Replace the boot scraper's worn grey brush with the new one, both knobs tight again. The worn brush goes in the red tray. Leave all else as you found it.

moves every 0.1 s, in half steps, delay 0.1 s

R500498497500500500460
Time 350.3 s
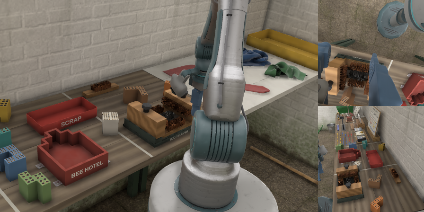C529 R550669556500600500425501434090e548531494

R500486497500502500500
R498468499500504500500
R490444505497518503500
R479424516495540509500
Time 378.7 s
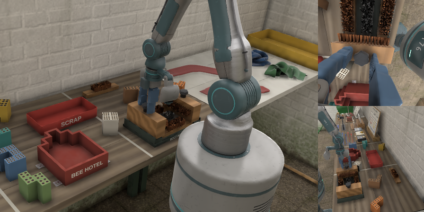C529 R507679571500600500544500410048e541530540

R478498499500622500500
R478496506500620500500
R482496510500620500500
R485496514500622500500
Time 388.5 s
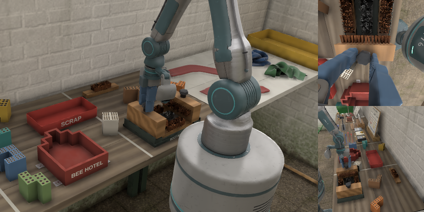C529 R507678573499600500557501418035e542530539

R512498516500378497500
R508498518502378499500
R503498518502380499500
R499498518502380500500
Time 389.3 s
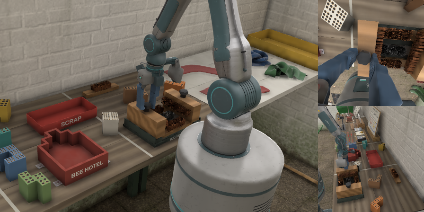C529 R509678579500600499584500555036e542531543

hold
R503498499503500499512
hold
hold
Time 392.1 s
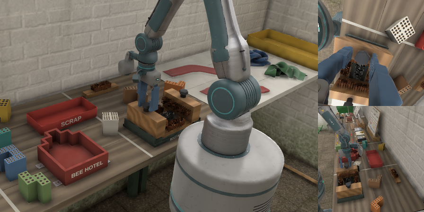C529 R501678580499600499437500578048e538533544

R510496499501546498500
hold
hold
hold
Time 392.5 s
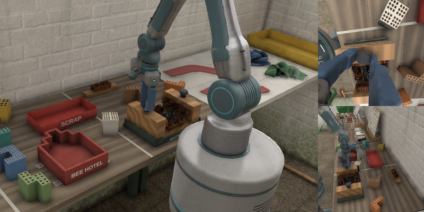C529 R503678581500600500465500594036e539532544

hold
R497498497500474500500
R492498493500426500500
R488498488500390500500
R490498483499380502500
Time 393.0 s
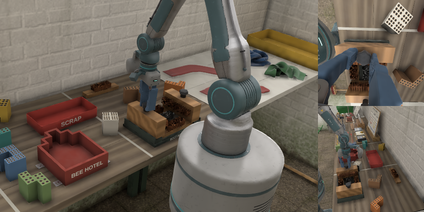C529 R502678580500600500443500582036e538532543

R494498481499380501500
R498498480498380501500
R502498480498380501500
R507498479498380500500
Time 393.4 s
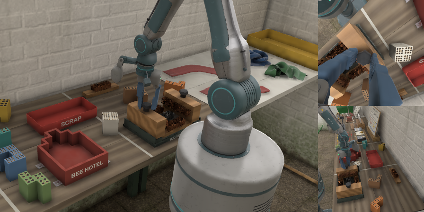C529 R500678577500600501400500507035e538532542

R511498481498378500500
R515498484498378499500
R516498487498380499500
R519498491497380500500
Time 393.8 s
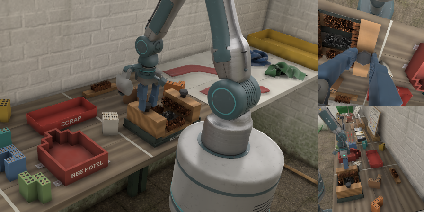C529 R501678573500600501433500426035e539531540

R520498495497380499500
R523498499498380499500
R520498503498378498500
R519498507498378498500
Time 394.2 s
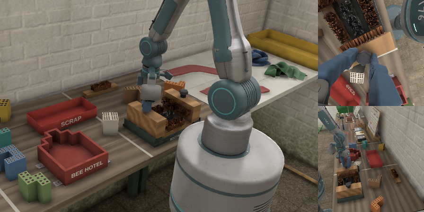C529 R506678572499600500526501403035e541530539

R517498511501380498500
R514498515501380498500
R511498517501378499500
R506498518502378499500
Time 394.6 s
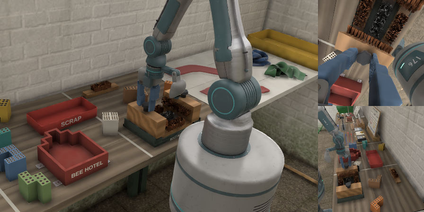C529 R508678574499600500587500450035e542530540

R501498518502380499500
R497498518502380500500
R496498514502406500500
R498498506502454501500
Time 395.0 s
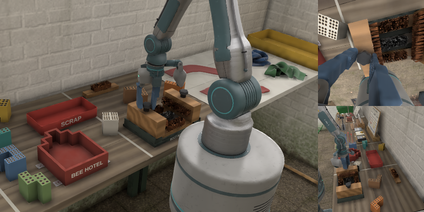C529 R509678578500600499593500537035e542531542

R500498500502488501500
hold
hold
R501498498502500501512
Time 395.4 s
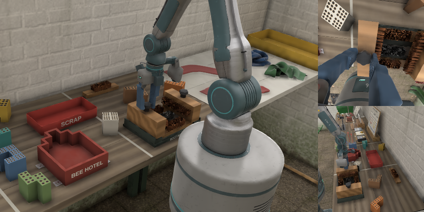C529 R508678579500600500583500555035e542531542

hold
hold
hold
R503498495500526500500
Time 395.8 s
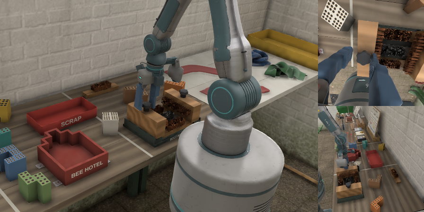C529 R509678579500600500583500555048e542531542

R510498488500574500500
R513498482500610500500
R508498477500620500500
R499498476500622500500
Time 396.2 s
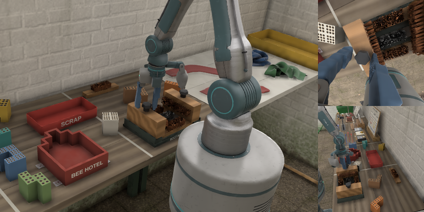C529 R510677576500600500600500501048e543530541

R492498477500622498500
R488498479499622498500
R485498483500620500500
R482498487500620500500
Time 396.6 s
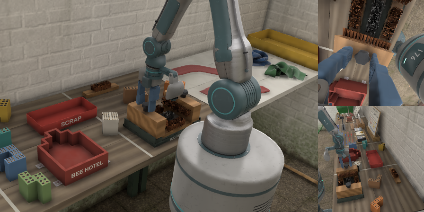C529 R508678572501600500563500422048e542530539

R479498492500622500500
R478498496500622500500
R477498503500620502500
R481498508500620502500
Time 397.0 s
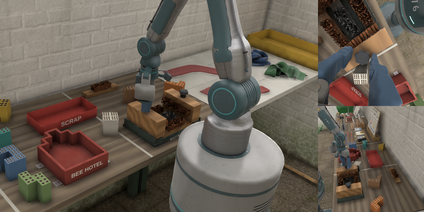C529 R503677571501600500478500402048e540530538

R483498512500622500500
R486498516500622500500
R490498518500620500500
R494498520500620500500
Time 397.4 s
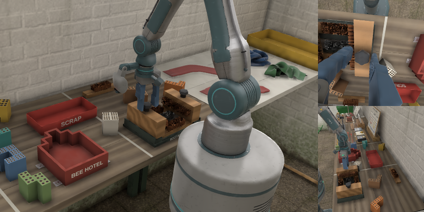C529 R499678574500600500410500456048e538532540

R501498522502620501500
R505496523502620500500
R510496521502622500500
R516498516500622500500
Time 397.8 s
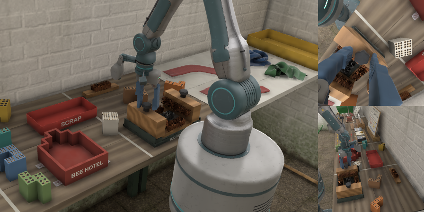C529 R499677579500600500410500543048e537532543

R521498508500620500500
R520498503501594499477
R510498499501546498500
hold
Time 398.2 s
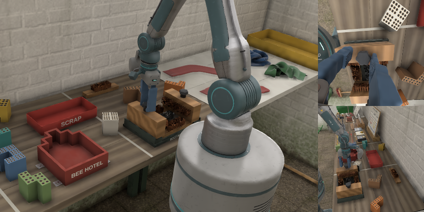C529 R503677581500600500464500593046e539532544

hold
hold
R500498500500500500500
R497498497500474500500
R492498493500426500500
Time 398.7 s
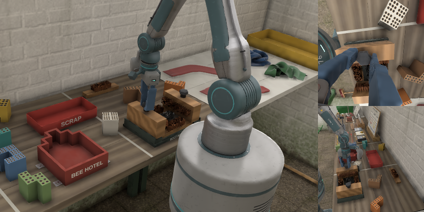C529 R503678581500600500465500594035e539532544

R488498488500390500500
R490498483499380502500
R494498481499380501500
R498498480498380501500
